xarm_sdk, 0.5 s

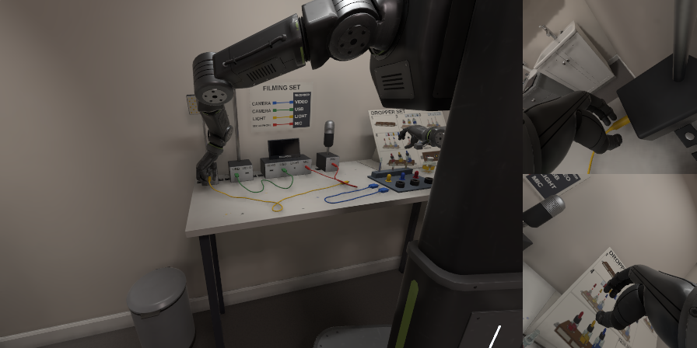R 462 -213 966, 72 -5 -69, 69 11 71, 30, tips 12 18 104, 20 61 105, 5 61 105, -8 33 56, -18 33 50. L 401 593 860, 10 -16 -98, 34 -92 18, 22, tips 12 -23 104, 20 -57 105, 5 -57 105, -9 -34 53, -19 -33 47. Base. Camera -418 395 1164, 94 -1 -33, -2 -100 -4
right.set_servo_cartesian([462.0, -212.9, 965.6, 134.1, 6.5, 92.6])
right.set_gripper_position(319)
right.move_thumb(12.4, 17.9, 104.3)
right.move_index(20.3, 60.7, 105.3)
right.move_middle(5.4, 60.7, 104.9)
right.move_ring(-7.9, 33.5, 55.8)
right.move_little(-17.8, 32.6, 50.2)
left.set_servo_cartesian([400.8, 593.2, 860.0, 169.4, -2.2, 20.6])
left.set_gripper_position(228)
left.move_thumb(11.8, -22.8, 104.1)
left.move_index(20.1, -57.0, 104.9)
left.move_middle(4.8, -57.0, 104.9)
left.move_ring(-8.6, -34.5, 52.6)
left.move_little(-18.6, -33.5, 46.8)
base.move(0.0, 0.0, 0.0)

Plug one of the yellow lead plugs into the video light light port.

right.set_servo_cartesian([462.0, -212.9, 965.5, 134.1, 6.4, 92.6])
right.move_thumb(12.3, 17.9, 104.3)
right.move_middle(5.4, 60.6, 104.9)
right.move_ring(-8.0, 33.5, 55.9)
right.move_little(-17.7, 32.6, 50.2)
left.set_servo_cartesian([393.9, 591.7, 859.3, 169.5, -0.1, 22.6])
left.set_gripper_position(230)
left.move_thumb(12.0, -22.5, 104.1)
left.move_index(20.2, -56.5, 104.9)
left.move_middle(4.8, -57.2, 104.7)
left.move_ring(-8.5, -34.1, 55.1)
left.move_little(-18.0, -33.3, 48.4)
